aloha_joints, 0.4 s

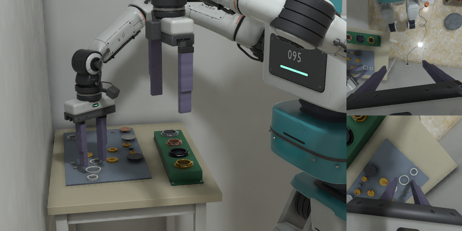R joints -60 136 35 85 -63 62 -86, 510 -358 842, 0 0 -100, 94 34 0, 48. L joints 117 6 -88 73 -65 102 -109, 440 -16 1088, 0 0 -100, 0 100 0, 128. Torso joints 309. Base. Camera 902 1015 1414, -39 -87 -31, -91 42 -1
[2.045, 0.103, -1.533, 1.279, -1.137, 1.780, -1.909, 1.00, -1.051, 2.369, 0.619, 1.482, -1.099, 1.083, -1.506, 0.37, 0.309, 0.000, 0.000, 0.000]

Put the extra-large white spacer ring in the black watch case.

[2.044, 0.103, -1.533, 1.278, -1.137, 1.780, -1.909, 1.00, -1.083, 2.372, 0.611, 1.479, -1.109, 1.046, -1.501, 0.37, 0.310, 0.000, 0.000, 0.000]
